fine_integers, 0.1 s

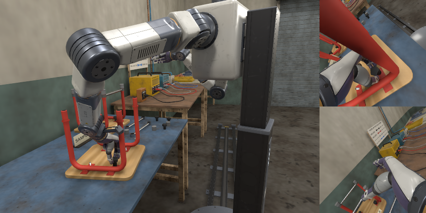R 570 -232 1190, 85 46 -25, 50 -86 11, 96, tips 15 -12 123, 21 106 124, 4 106 125, -13 107 122, -28 104 102. L 383 340 781, 0 0 -100, -35 94 0, 27, tips 15 -24 124, 24 -67 125, 6 -66 126, -10 -40 66, -21 -39 59. Base. Camera -232 844 1201, 56 -79 -25, -82 -57 -4
56971,-23188,119003,-22068,-6897,-17646,9600,1494,-1202,12307,2112,10565,12424,394,10634,12532,-1255,10669,12162,-2811,10438,10222,38324,34034,78089,5511,-30899,54,2746,1474,-2381,12448,2424,-6677,12532,634,-6576,12599,-987,-4042,6585,-2101,-3931,5930,0,0,0

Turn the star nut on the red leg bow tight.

56968,-23190,119020,-22069,-6892,-17649,9600,1492,-1200,12307,2112,10562,12425,393,10631,12533,-1256,10666,12164,-2811,10436,10223,38310,34063,78067,5499,-30919,70,1305,1574,-2781,12448,2324,-6577,12532,634,-6276,12499,-982,-3998,6521,-2162,-3933,5973,-7,3,3
